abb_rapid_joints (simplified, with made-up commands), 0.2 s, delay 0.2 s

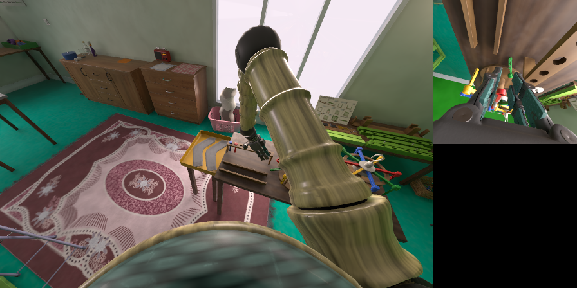R joints 116 -5 -11 97 -33 -42 -33, 675 -399 147, -30 -55 -78, 87 -49 1, 24. Torso joints 776. Base. Head -8 46. Camera 131 -10 870, 69 -10 -72, -14 -99 0
MoveAbsJ [115.6,-5.4,-11.1,97.3,-32.8,-42.4,-33.4], v10, fine, tool0;
g_MoveTo 24.0;
Set_torso [776.0];
Set_base [0.0,0.0,0.0];
Set_head [-7.9,46.1];

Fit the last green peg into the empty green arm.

MoveAbsJ [107.3,-16.0,-21.2,104.1,-51.2,-21.9,-27.2], v300, fine, tool0;
Set_torso [775.0];
Set_base [0.1,0.0,0.1];
Set_head [-7.8,46.1];
